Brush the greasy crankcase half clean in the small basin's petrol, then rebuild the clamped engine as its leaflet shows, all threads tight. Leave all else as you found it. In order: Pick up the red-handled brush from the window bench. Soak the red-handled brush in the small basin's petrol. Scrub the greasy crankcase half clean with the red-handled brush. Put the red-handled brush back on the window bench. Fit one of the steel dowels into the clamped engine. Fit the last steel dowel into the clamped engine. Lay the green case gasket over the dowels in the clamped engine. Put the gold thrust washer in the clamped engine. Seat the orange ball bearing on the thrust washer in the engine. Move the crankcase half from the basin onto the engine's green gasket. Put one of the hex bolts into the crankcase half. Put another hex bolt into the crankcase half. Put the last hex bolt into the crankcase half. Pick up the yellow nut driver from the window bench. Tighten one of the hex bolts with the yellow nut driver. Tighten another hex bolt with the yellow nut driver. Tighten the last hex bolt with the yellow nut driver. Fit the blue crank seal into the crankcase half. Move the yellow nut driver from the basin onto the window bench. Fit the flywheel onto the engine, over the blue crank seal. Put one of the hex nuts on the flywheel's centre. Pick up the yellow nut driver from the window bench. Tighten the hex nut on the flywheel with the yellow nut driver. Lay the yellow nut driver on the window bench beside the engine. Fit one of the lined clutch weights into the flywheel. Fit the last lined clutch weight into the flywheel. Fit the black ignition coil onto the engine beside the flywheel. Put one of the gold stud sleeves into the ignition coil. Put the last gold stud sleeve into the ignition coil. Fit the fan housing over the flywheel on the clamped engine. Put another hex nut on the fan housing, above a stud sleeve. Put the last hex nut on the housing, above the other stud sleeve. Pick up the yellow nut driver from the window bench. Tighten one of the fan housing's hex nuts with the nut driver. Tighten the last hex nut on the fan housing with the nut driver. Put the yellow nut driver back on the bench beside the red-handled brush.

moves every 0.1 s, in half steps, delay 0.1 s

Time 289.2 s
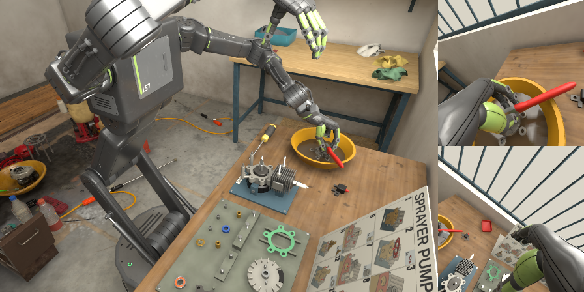C537 R538547404499600500587501451096t515488623i521606624m504606625r487607622l472604602e463525366 L594650448510596473402506483006t514461624i530442623m505438624r489457556l478458551e538590528

L498492478t509462479
L499496492
L498504522e498492516
L497500506t510462478i490518491
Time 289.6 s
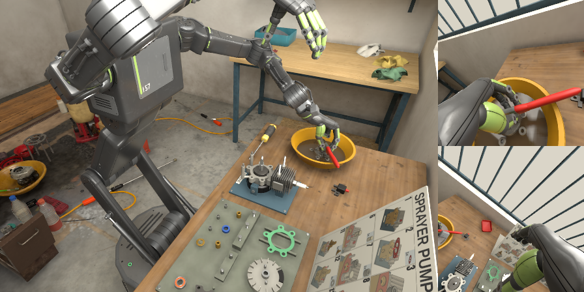C537 R538547404499600500587501451096t515488623i521606624m504606625r487607622l472604602e463525366 L594650448510596473402506483006t513462624i530444623m505438624r489457556l478458551e538591528

L496492478
L497496494
L498502522t511461478i489519490
L497498506
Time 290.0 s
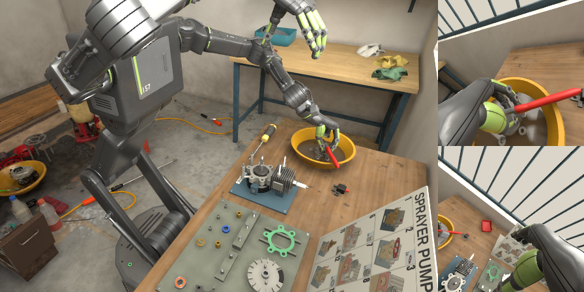C537 R538547404499600500587501451096t515488623i521606624m504606625r487607622l472604602e463525366 L594650448510596473402506483006t513462624i530444623m505438624r489457556l478458551e538590528

L498492476
L497496492t512461478
L496502524
L497498506
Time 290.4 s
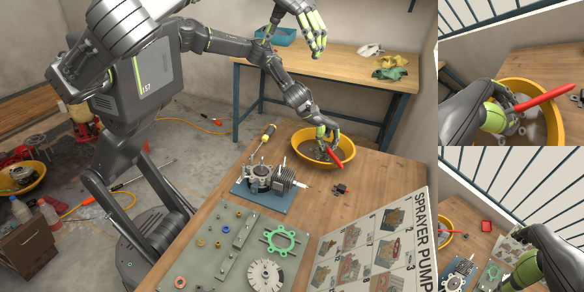C537 R538547404499600500587501451096t515488623i521606624m504606625r487607622l472604602e463525366 L594650448510596473402506483006t513462624i526442624m505439624r489457556l478458551e538590528

L498492476
L497496492
L498502524t512461477m501516492
L497498506
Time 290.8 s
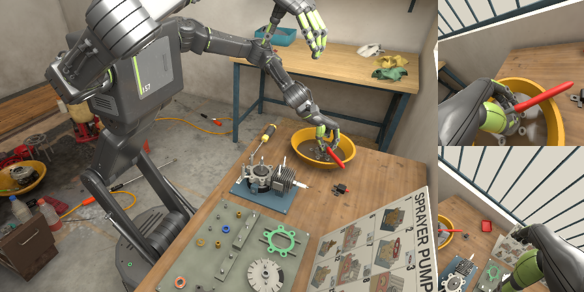C537 R538547404499600500587501451096t515488623i521606624m504606625r487607622l472604602e463525366 L594650448510596473402506483006t514462624i526441624m505439624r489457556l478458551e538590528

L498492476e509498475
L497496492i494521490m498514494e505494490
L496502524
L497498506i497520491
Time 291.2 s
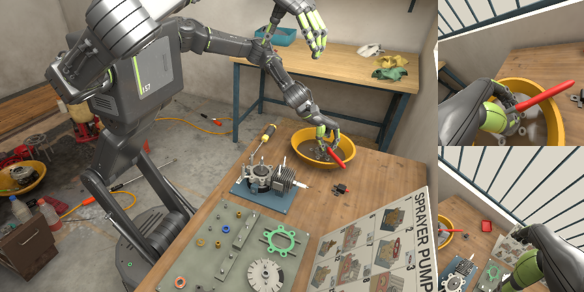C537 R538547404499600500587501451096t515488623i521606624m504606625r487607622l472604602e463525366 L594650447510596473402506483007t516462624i525441624m508440624r489457556l478458551e538590528

L499492474t503462478i503518493
L498494482t497466480i503520491
L497498508t491471483i501526488m500506497
L497498514t489471484
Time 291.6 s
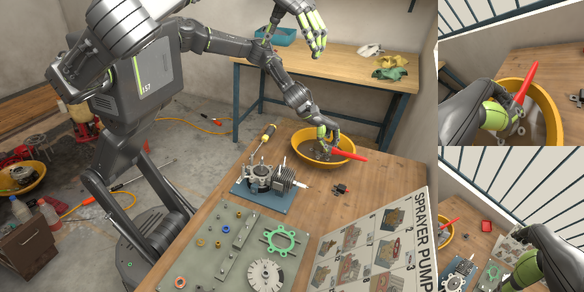C537 R538547404499600500587501451096t515488623i521606624m504606625r487607622l472604602e463525366 L594650447510596473402506483000t530455622i521436625m506446622r489457556l478458551e538590527

Lt488472483
Lt487472484m500504498
L498498500t486473484
Lt485473484
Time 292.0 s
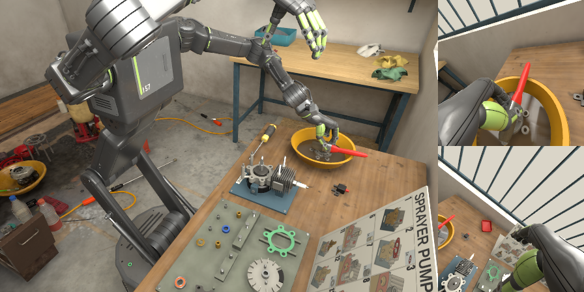C537 R538547404499600500587501451096t515488623i521606624m504606625r487607622l472604602e463525366 L594650449510596473402506483000t528454621i516437624m505447621r489457556l478458551e538590529

Lt484473484
L498494500t482478487i505521492m501501499
L498488500t481481490i505519493m501499500
L498484500t481482491i504518494m501499501
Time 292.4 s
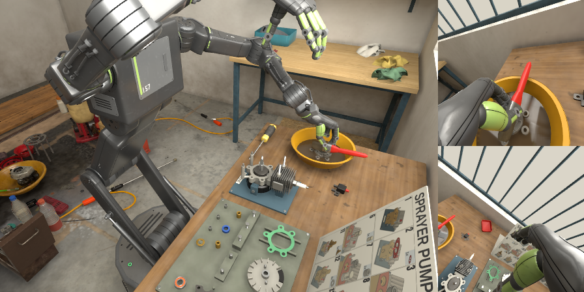C537 R538547404499600500587501451096t515488623i521606624m504606625r487607622l472604602e463525366 L594650448510596473402506483000t527455622i517436625m505446622r489457556l478458551e538590529

Lt486481491m500506498
Lt497482492i500513495m500512495
Lt508485495i499507497m499514494
Lt512487496i499503498
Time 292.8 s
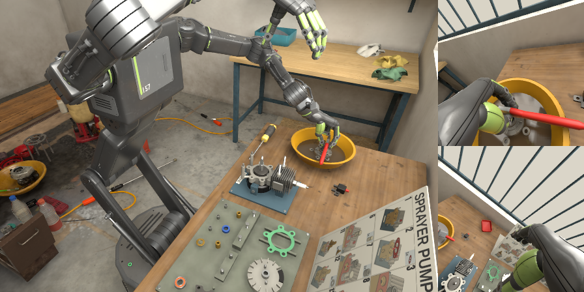C537 R538547404499600500587501451096t515488623i521606624m504606625r487607622l472604602e463525366 L594648449510596473402506483002t501457621i523445623m508435626r489457556l478458551e538589529

Lt513487496i499503499
Lt513486496m498513494
Lm499511495
Lt510484494
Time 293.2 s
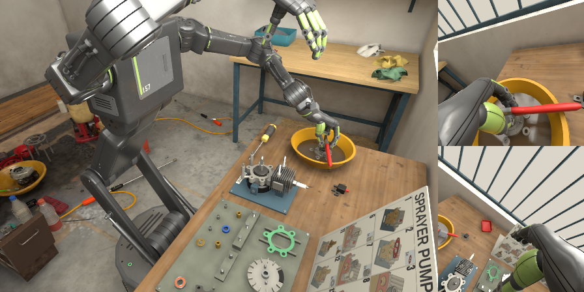C537 R538547404499600500587501451096t515488623i521606624m504606625r487607622l472604602e463525366 L594648449510596473402506483006t507460623i523442624m507437626r489457556l478458551e538589529

Lt510483494
L504488502506502501500
L517472510514508503500
L528462517519514506500t510483494i498508497
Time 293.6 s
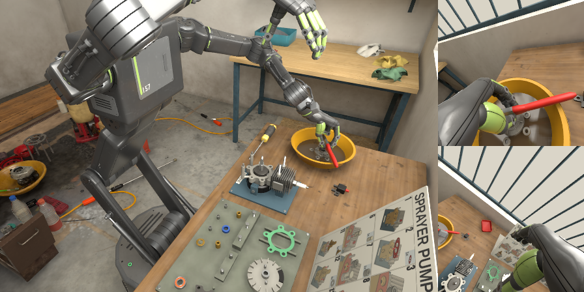C537 R538547404499600500587501451096t515488623i521606624m504606625r487607622l472604602e463525366 L595648449510596475401506484007t509461623i524441624m508437625r489457556l478458551e538589529

L534464522523514506500
L534472520525514507500
L532476517523514506500
L523482512518510504500m499507496
